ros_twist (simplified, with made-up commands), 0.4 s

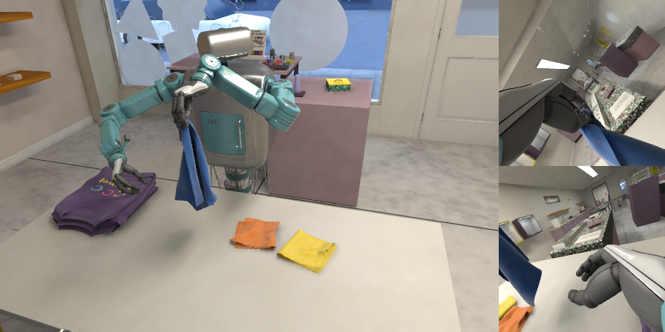R 592 -120 981, 1 91 -42, 100 -1 0, 30, tips 15 25 124, 21 69 125, 4 70 125. L 623 104 1240, 53 15 -83, -85 10 -52, 0, tips 17 -45 122, 24 -57 125, 4 -53 123. Base. Camera 1458 607 1618, -82 -31 -48, -33 94 -4

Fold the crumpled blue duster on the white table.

right_twist: {linear: {x: 0.000, y: 0.000, z: 0.000}, angular: {x: 0.00, y: 0.00, z: 0.00}}
right_gripper: {position: 0.030}
right_thumb: {thumb_x: 0.000, thumb_y: 0.000, thumb_z: 0.000}
right_index: {index_x: 0.000, index_y: 0.000, index_z: 0.000}
right_middle: {middle_x: 0.000, middle_y: 0.000, middle_z: 0.000}
left_twist: {linear: {x: 0.000, y: 0.000, z: 0.000}, angular: {x: 0.00, y: 0.00, z: 0.00}}
left_gripper: {position: 0.000}
left_thumb: {thumb_x: 0.000, thumb_y: 0.000, thumb_z: 0.000}
left_index: {index_x: 0.000, index_y: 0.000, index_z: 0.000}
left_middle: {middle_x: 0.000, middle_y: 0.000, middle_z: 0.000}
cmd_vel: {linear: {x: 0.000, y: 0.000}, angular: {z: 0.000}}
